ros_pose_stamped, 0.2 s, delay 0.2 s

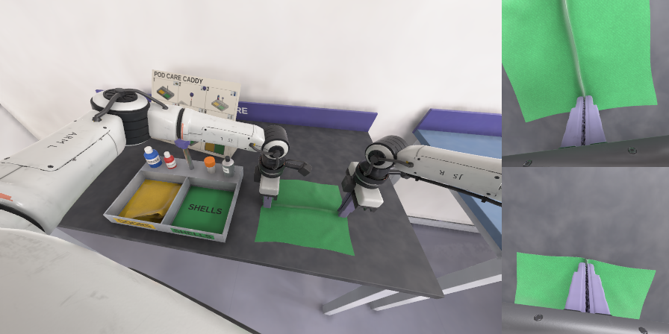R 532 -132 18, 1 0 -100, -98 -22 -1, 2. L 475 104 18, 1 0 -100, -97 -23 -1, 2. Base. Head 22 46. Camera 145 30 537, 64 26 -72, 37 -93 0
right_pose: {position: {x: 0.5322, y: -0.1315, z: 0.0177}, orientation: {x: -0.781, y: 0.624, z: -0.006, w: 0.004}}
right_gripper: {position: 0.0020}
left_pose: {position: {x: 0.4748, y: 0.1037, z: 0.0180}, orientation: {x: -0.783, y: 0.621, z: -0.005, w: 0.005}}
left_gripper: {position: 0.0020}
base: {forward: 0.0000, left: 0.0000, turn_left: 0.000}
head: {pan: 0.383, tilt: 0.804}

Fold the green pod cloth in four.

right_pose: {position: {x: 0.5957, y: -0.1159, z: 0.0696}, orientation: {x: -0.781, y: 0.619, z: -0.054, w: 0.063}}
right_gripper: {position: 0.0000}
left_pose: {position: {x: 0.5387, y: 0.1185, z: 0.0691}, orientation: {x: -0.780, y: 0.620, z: -0.053, w: 0.066}}
left_gripper: {position: 0.0000}
